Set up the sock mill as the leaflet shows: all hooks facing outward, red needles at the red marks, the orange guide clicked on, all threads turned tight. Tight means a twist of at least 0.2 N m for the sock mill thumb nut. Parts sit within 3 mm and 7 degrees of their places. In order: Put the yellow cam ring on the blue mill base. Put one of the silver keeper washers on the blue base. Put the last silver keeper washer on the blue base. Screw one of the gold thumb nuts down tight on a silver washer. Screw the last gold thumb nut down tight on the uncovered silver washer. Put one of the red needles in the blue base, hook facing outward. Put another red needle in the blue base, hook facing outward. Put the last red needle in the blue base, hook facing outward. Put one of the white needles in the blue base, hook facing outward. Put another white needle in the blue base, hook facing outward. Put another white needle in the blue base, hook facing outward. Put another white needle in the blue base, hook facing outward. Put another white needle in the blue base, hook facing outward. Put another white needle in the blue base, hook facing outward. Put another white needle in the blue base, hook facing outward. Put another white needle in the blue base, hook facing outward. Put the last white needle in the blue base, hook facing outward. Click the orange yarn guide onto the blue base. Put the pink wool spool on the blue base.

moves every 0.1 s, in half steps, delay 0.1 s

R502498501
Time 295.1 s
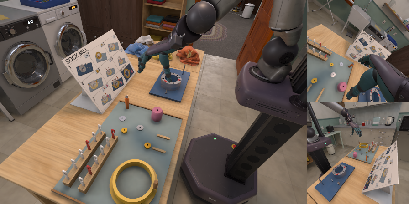C542 R506584379500600500410500544096t515488623i521606624m504606625r487607622l472604602e598485407

B500503500
B499512500
B498524500
B497536500
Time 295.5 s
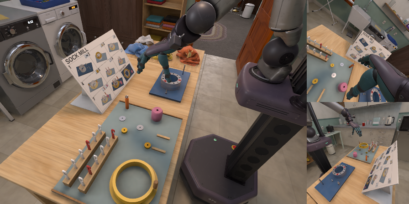C542 R505584375500600500410500544096t515488623i521606624m504606625r487607622l472604602e596485403

B496545500
R502500497 B495553500
B494558501
B494561501
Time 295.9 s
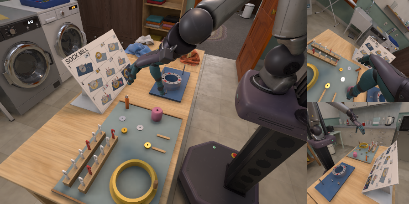C542 R497584353500600500410500544096t515488623i521606624m504606625r487607622l472604602e588485382

B494562500
B495560500
B495555500
B496549500
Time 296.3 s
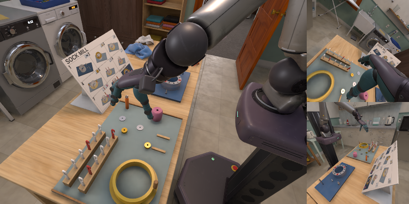C542 R487584328500600500410500543096t515488623i521606624m504606625r487607622l472604602e579485357

B496541500
B497531500
B498519500
B500508500
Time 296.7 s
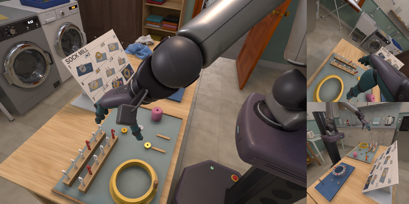C542 R483584316500600500410500544096t515488623i521606624m504606625r487607622l472604602e575485346

hold
hold
hold
hold
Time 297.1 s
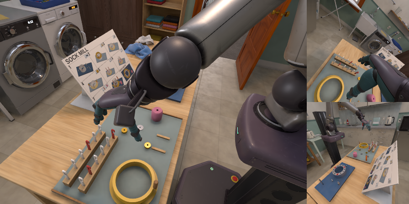C542 R482584316500600500410500544096t515488623i521606624m504606625r487607622l472604602e574485344

hold
hold
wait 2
Ri501500500r500492501l500499501
Ri502500500m501500500r500462496l502480507
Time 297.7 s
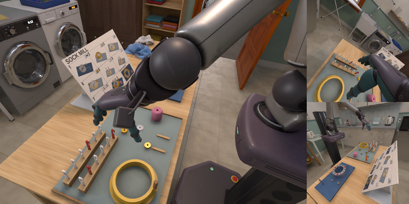C542 R482584315500600500410500544096t515488623i521606624m504606625r487605622l472604602e574485344

Rm502500500r502437471l505448498
Ri502500500m502500500r502445450l507437472
Rr502472451l505457452
Rr501494471l503484462
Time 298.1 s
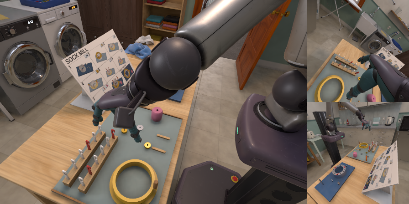C542 R482584315500600500410500544096t515488623i524605624m506606625r489540577l479539580e574485344

Rl500501482
Rr500501497l500501495
R502498501500494500500t500511501i500485501m500488500r500501499l500501496
R502498501500484500500t500512501
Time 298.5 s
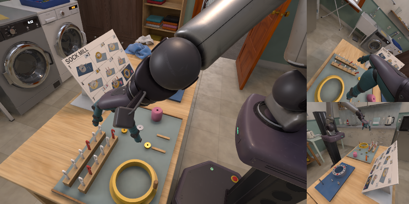C542 R482584315500600500410500543096t515490624i524602625m506604625r490540567l478539561e574485344

R503498502500466500500t500513501i500487500m500488500
R504498501500446500500t500512500i500490500m500488500
R509500501499428502500t500513500i500488500m500488500
R514504505499416504500t500512500i500488500m500488500
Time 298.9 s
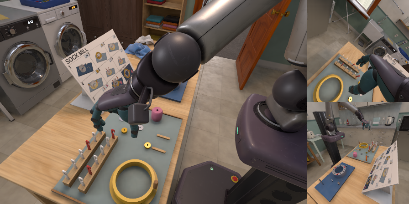C542 R483584315501600501401501516064t515507624i524584626m506587625r490541567l478539559e577484348

R522506507498412506500t500511500i500496500m500489500
R531508511498414511500t500504500i500496500m500495500
R539512514494418513500t500503500i500498500m500496500e506526625
R550518519491426516500r500500499e507546653
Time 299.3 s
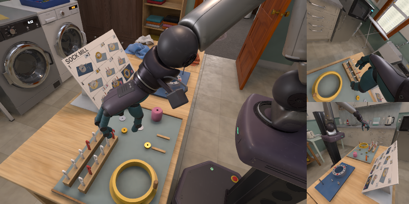C542 R487586316497600499406496465047t515516624i524577626m506578625r490541567l478539559e579486363

R560520522488434518500t500510499i499494499m500494499r500500498l501500499e511566672
R566520523486452520500t500503500i500498500m500498500r500500499l501500500e525566655
R567518522485470519500t500499500i500501500m500501500
R564518520487486515500t500496500r500500501l500500501
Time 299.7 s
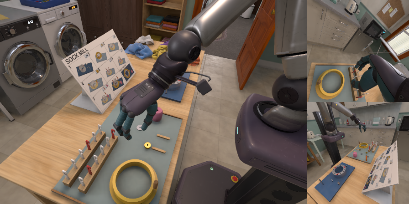C542 R497590320487599490423484439040t515520624i524574625m506575625r490540565l479539559e583496388

R556518517487494513500m500502500
R544516513490498510500
R532512510493500507500
R519506504
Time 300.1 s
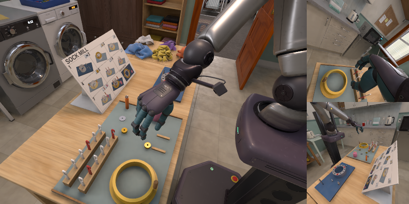C542 R505593322480597484426474438044t515517624i524576625m506577625r490540566l479539560e589499395

hold
hold
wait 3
R503498502
hold
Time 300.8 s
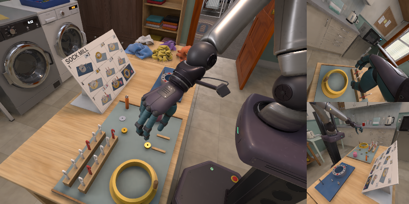C542 R506593322480597483426474438044t515517624i524576625m506577625r490540566l479539560e590499396

hold
hold
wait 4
R503502499
R503510499e501514503
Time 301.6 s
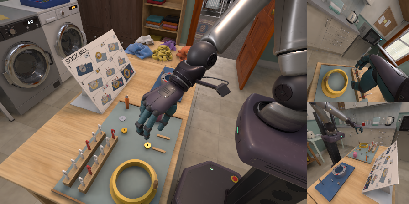C542 R506593322480597483426474438044t515517624i524576625m506577625r490540566l479539560e590500396

R503524499e501528503
R503540499e501544503
R503554499e496550499
R503562499e491552499
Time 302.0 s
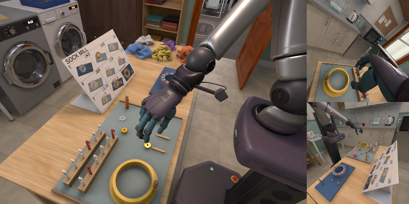C542 R506598322480597483426474438044t515517624i524576625m506577625r490540566l479539560e590503396

R503560499e493552500
R502554501e497552501
R503550499e500552500
R503550499e500552500
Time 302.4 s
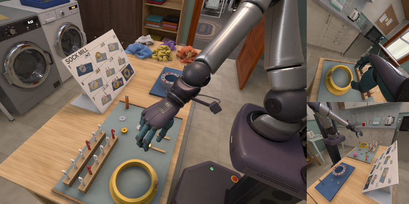C542 R506610322480597483426474438044t515517624i524576625m506577625r490540566l479539560e589515396

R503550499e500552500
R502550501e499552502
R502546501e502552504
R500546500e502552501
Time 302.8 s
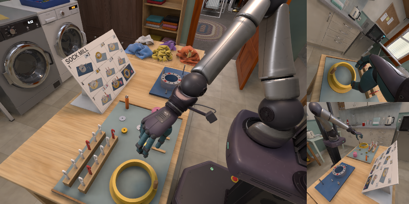C542 R506619322480597483426474438044t515517624i524576625m506577625r490540566l479539560e589524396

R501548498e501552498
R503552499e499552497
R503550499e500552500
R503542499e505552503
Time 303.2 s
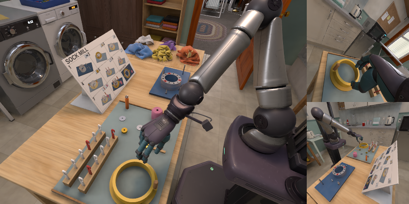C542 R506627322480597483426474438044t515517624i524576625m506577625r490540566l479539560e589533396

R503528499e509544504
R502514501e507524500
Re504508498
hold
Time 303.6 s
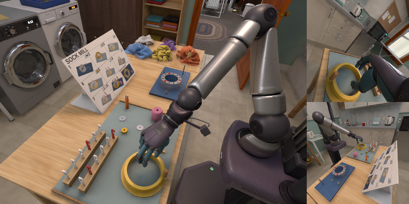C542 R506631322480597483426474438044t515517624i524576625m506577625r490540566l479539560e591538396

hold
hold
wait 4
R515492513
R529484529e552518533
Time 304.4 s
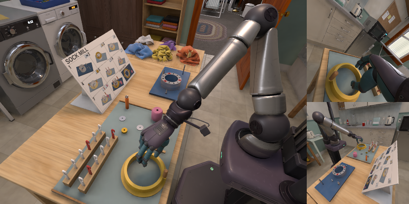C542 R506631322480597483426474438044t515517624i524576625m506577625r490540566l479539560e591538397

R544482545e575530549
R548486550e582538551
R537504538e554532537
R521518522e521520519
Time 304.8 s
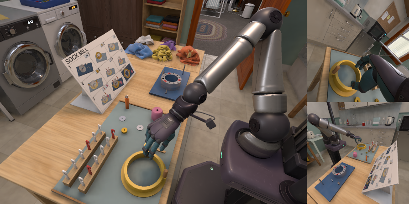C542 R513629330480596483426474438044t515517624i524576625m506577625r490540566l479539560e604543404

R510520507e498508506
Re494502501
hold
hold
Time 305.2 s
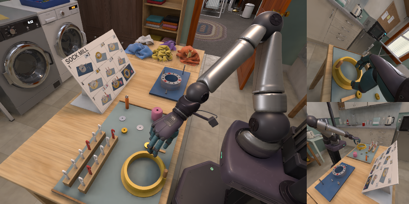C542 R514631331480597483426474438044t515517624i524576625m506577625r490540566l479539560e604544405

R500500500
hold
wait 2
R503518499t500505500i500495500m500495500
R500538500
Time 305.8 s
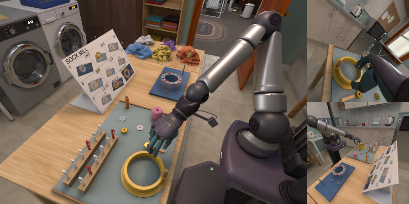C542 R514632331480597483426474438044t515517624i524576625m506576625r490540566l479539560e603544405

R501558498i500495500m500495500
R500566500t500504500i500495500m500495500
R500564500t500503500i500495500m500495500
R500554500t500503500i500495500m500495500
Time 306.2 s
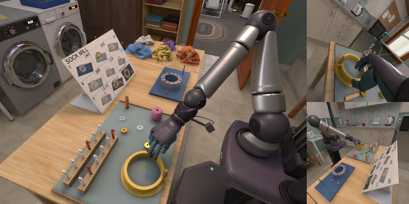C542 R514641331480597483426474438032t515523624i524569625m506570625r490540566l479539560e594544404

R503534499t500503500i500495500m500495500
R503516499t500504500i500495500m500495500
Ri500495500m500495500
Rt500504500i500495500m500495500
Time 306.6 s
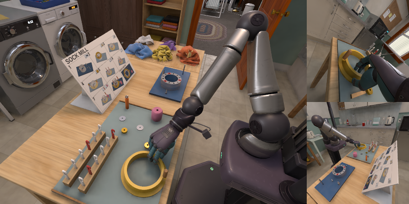C542 R514647331480597483426474438022t515527624i524563625m506563625r490540566l479539560e590544403

Rt500504500i500495500m500495500
Rt500504500i500495500m500495500
Rt500504500i500495500m500495500
Rt500504500i500494500m500495500
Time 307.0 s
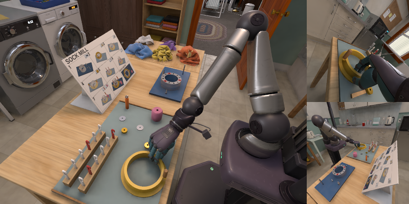C542 R514647331480597483426474438011t515531624i524557626m506558625r490540566l479539560e590544403

Rt500504500i500494500m500495500
Rt500501499i500498499m500499499
Rt500507498i499496498m500497498r500500499l500500499
R502496501t501514495i498494496m500495496r500500497l501500497
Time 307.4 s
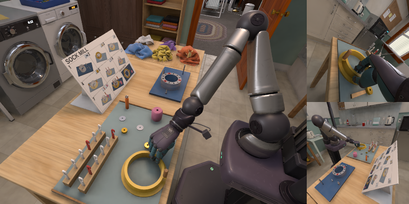C542 R514647331480597483426474438008t515532624i524554626m506555626r490540566l479539560e590544403

R502478501t502518494i498492496m500493496
R503454502i498492497r500500497
R506436519i498491497m499493497r500500497l501500498
R512428540m499492496l500500498
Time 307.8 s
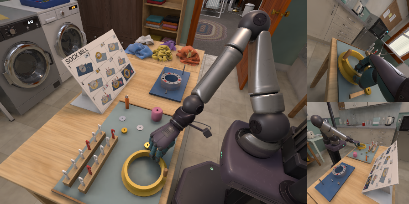C542 R514643331480597484426474438006t515535623i524555626m507555625r490540563l479539557e596544405

R520428581t502515495i497489496r500500497l500500498e639590576
R528434616497500501500r500500497l500500498e659622579
R536442643e666640565
R539450652496500502500r500501497l500501498e652638541
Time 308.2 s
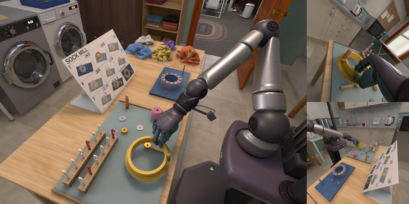C542 R518631346480597483426474439005t515535623i524555626m507555625r490540560l479539554e622562417

R541460656e630624519
R541466659496502502500e607606503
R540472661r500501498l500501499e583590496
R540476661497502501500
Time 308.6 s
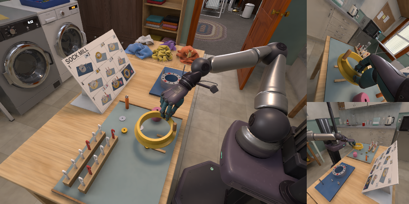C542 R525624373478596482425472440005t515535623i524555626m507555625r490541557l478540552e642581418

R540480661497502501500
R539482662m499491496r499502499l500501499
R539484662497502501500
R539488662e501532506
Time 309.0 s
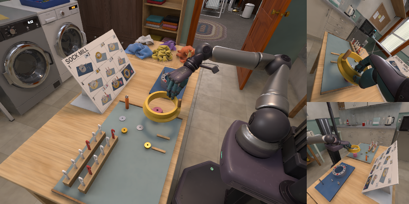C542 R532620401477595480425470441005t515535623i524555626m507555625r490543556l478542551e649590417

R539492662497502501500
R539494662497500501500
R538498661497500501500
R538502661497502501500e451514525
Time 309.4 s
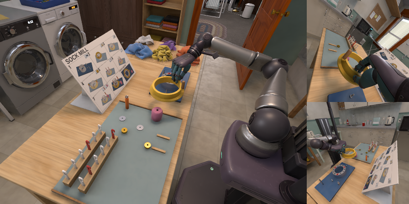C542 R540618429476595479425468443005t515535623i524555626m507555626r489543556l478542551e646594419

R536510660e439518529
R535518657499502502500
R532530638
R524542613
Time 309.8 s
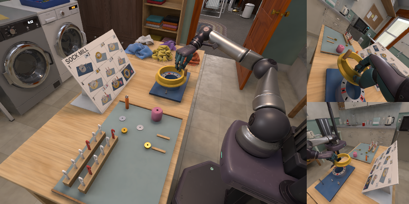C542 R547620457474594477424466444005t515535623i524555626m507555626r489543556l478542551e635597424

R515550571
R507550536
R499534512
R499516502
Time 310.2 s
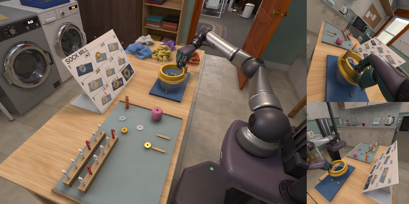C542 R550628470474594477424466444005t516535624i524555626m507555626r489543556l478542551e629600426

hold
hold
hold
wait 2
R498498496t503514496m499491495
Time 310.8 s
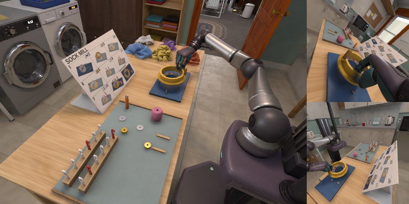C542 R550630470475594478424467444005t516535624i524555626m507555626r489543556l478542551e629600426

R498496496
hold
hold
hold
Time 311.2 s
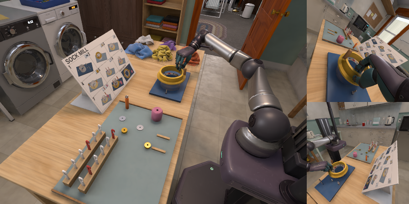C542 R549630470475594478424467444006t516534624i524555626m507554625r489543556l478542551e629600426

hold
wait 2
R499498494502494501500
R497498491504486501500
R495500489506484502500
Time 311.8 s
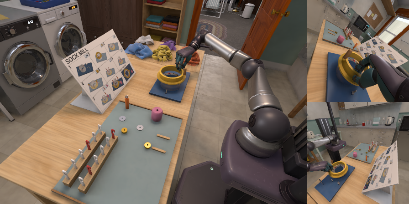C542 R549630469475594478425467442006t516534624i524555626m507554625r489543556l478542551e629600427

R498504492504488501500
R501508496
R501510498
R503512499
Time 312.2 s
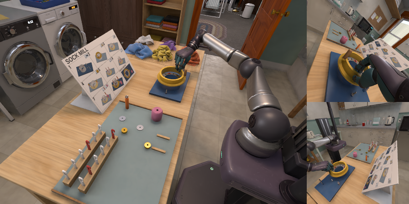C542 R549631469476595479429468437006t516534624i524555626m507554625r489543556l478542551e626600427

R503512499499500502500
R503512499497500505500
R503512499494500505500
R503512499494500505500
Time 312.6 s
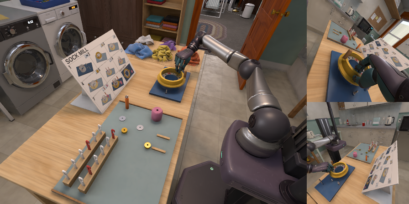C542 R549634469475594477430466437006t516534624i524555626m507554625r489543556l478542551e626602427

R503512499495500507500
R504512498495500507500
R503510499t501515495i498490496
R503508499
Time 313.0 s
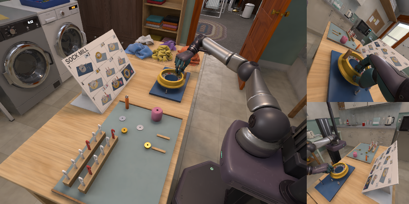C542 R549636469472592475431462438006t516534624i524555626m507554625r489543556l478542551e626604427

R499504497
R499500494
hold
hold
